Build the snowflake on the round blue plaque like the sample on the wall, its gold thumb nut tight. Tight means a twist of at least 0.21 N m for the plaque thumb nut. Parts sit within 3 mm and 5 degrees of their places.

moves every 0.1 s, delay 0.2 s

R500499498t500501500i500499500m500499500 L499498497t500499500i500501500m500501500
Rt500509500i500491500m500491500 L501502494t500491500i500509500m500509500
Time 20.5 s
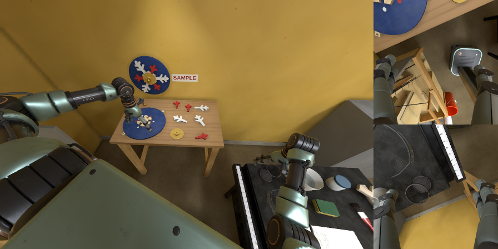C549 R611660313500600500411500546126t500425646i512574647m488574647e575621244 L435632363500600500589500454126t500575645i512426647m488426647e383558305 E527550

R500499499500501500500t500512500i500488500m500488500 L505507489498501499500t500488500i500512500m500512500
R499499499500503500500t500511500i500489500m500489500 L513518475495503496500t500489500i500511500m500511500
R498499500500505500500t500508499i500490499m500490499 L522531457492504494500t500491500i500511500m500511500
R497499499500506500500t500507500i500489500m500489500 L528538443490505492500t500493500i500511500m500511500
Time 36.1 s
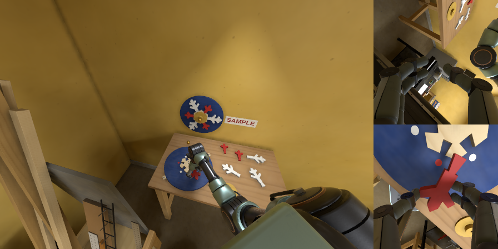C538 R514690358500600500577500564049t500467645i512533646m488533646e548631286 L482650249579552533531421553025t500521645i512480647m488480647e471613159 E474539

hold
hold
hold
hold
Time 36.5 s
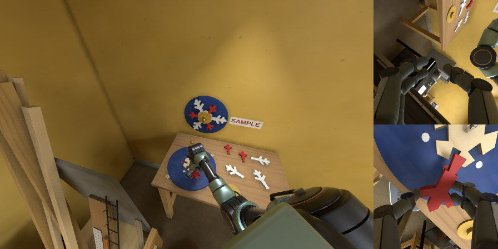C539 R514690358500600500577500564049t500467645i512533646m488533646e547631286 L482650249579552533531421553025t500521645i512480647m488480647e472613158 E474539

hold
hold
R500504503500499500500
R500509506
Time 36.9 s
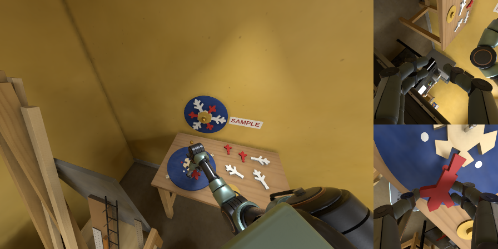C539 R514690358500600500577500564049t500467645i512533646m488533646e547631286 L482650248579553533531421553025t500521645i512480647m488480647e471613158 E474539

R501515508500498500500
R501519507
R500518504
R500512500
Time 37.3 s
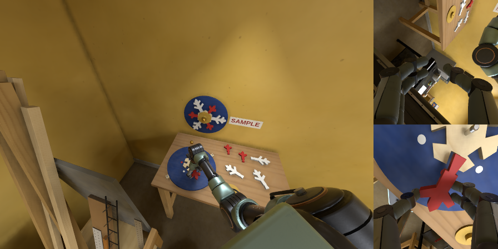C539 R514695361500600500575500566049t500467645i512533646m488533646e546630288 L482650248579553533531421553025t500521645i512480647m488480647e471613158 E474539

R500506499
hold
hold
hold
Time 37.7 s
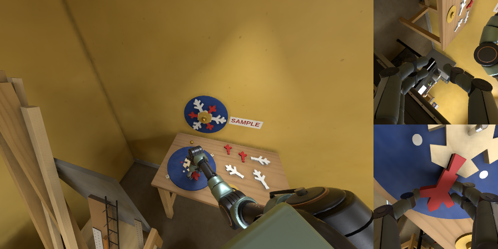C539 R514700362500600500575500566049t500467645i512533646m488533646e546629290 L482650248579553533531421553025t500521645i512480647m488480647e471613158 E474539

R500499499
R500501498
R500502498
R500503499
R500503499
R500504499
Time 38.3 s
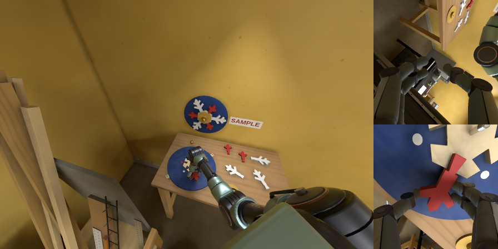C539 R514701362500600500575500566049t500467645i512533646m488533646e545629290 L482650248579553533531421553025t500521645i512480647m488480647e471613158 E474539

R500504499
R500504500
R500505500
R500505501
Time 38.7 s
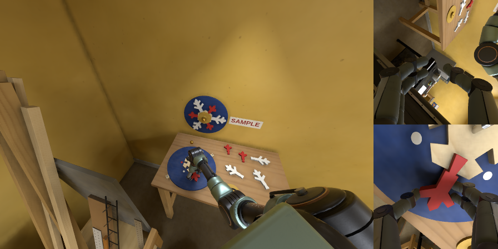C539 R514702362500600500575500566049t500467645i512533646m488533646e545629290 L482650248579553533531421553025t500521645i512480647m488480647e471613158 E474539

R500499500
hold
hold
hold
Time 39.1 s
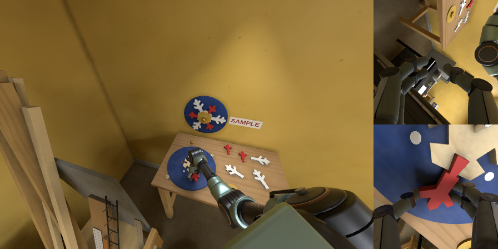C538 R514703362500600501575500566049t500467645i512533646m488533646e545629291 L482650249579552533531421553025t500521645i512480647m488480647e471613159 E474539

hold
hold
R500495499
R500490499
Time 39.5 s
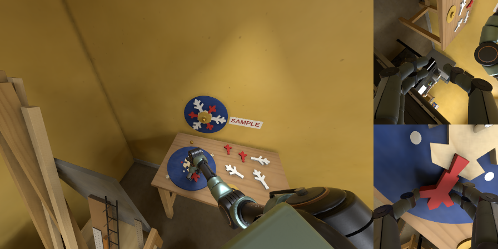C539 R514703362500600500575500566049t500467645i512533646m488533646e545629290 L482650249579553533531421553025t500521645i512480647m488480647e471613159 E474539

R500487499
R500488499
R500492498
hold
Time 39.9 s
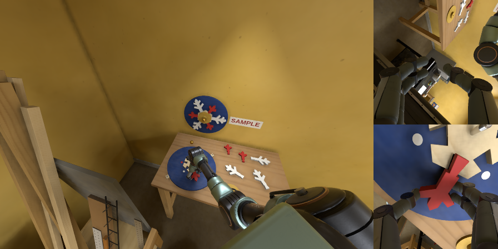C539 R514700362500600500575500566049t500467645i512533646m488533646e545629289 L482650248579553533531421553025t500521645i512480647m488480647e471613158 E474539

hold
hold
R500501501494499496500
R500502501488499492500
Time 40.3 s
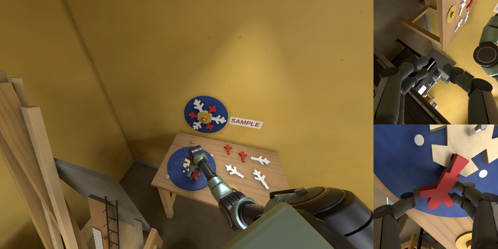C539 R514699362500600500575500566049t500467645i512533646m488533646e546629289 L482650248579553533531421553025t500521645i512480647m488480647e471613158 E474539

R499502502491499494500
R500502500
R501501498
R501499498
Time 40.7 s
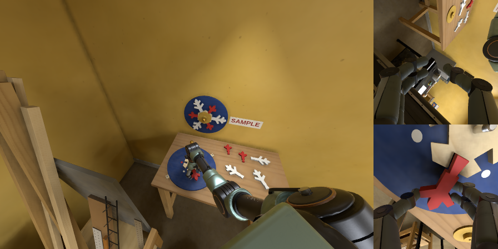C539 R514700362508599489575502567049t500467645i512533646m488533646e541625296 L482650248579553533531421553025t500521645i512480647m488480647e472613158 E474539

hold
hold
hold
R500500500
